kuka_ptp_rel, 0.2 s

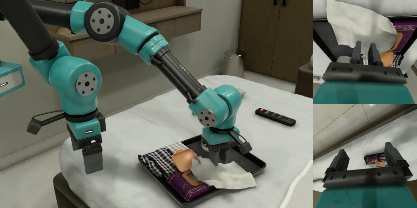R joints -21 60 111 -50 25 17, 573 0 734, 0 0 -100, -80 60 0, 94. L joints 9 86 42 -26 52 142, 804 322 583, -1 0 -100, -71 -71 0, 22. Camera 999 -498 1170, -40 81 -44, 90 43 -2

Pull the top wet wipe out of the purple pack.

L: PTP_REL {A1 0.07, A2 0.55, A3 -1.05, A4 0.17, A5 0.43, A6 -0.34}
